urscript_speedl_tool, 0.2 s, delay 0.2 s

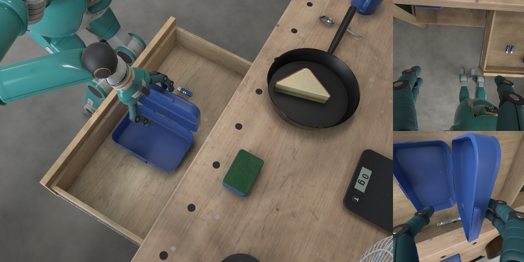R -72 816 447, 43 90 8, 48 -30 82, 88, tips 0 -53 146, 12 52 146, -12 53 146. L 124 622 865, 0 100 0, -50 0 -87, 126, tips 0 75 145, 12 -74 147, -12 -74 147. Camera 976, 4 91 41, 100 -4 0

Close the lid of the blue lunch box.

speedl(in_tool([0.006, -0.142, 0.024, -0.46, 0.01, 0.17]), a=5) # right
rq_move(77) # right
set_thumb([0.000, 0.000, 0.000]) # right
set_index([0.000, 0.000, 0.000]) # right
set_middle([0.000, 0.000, 0.000]) # right
speedl(in_tool([0.000, 0.000, 0.000, 0.00, 0.00, 0.00]), a=5) # left
rq_move(0) # left
set_thumb([0.000, 0.000, 0.000]) # left
set_index([0.000, 0.000, 0.000]) # left
set_middle([0.000, 0.000, 0.000]) # left
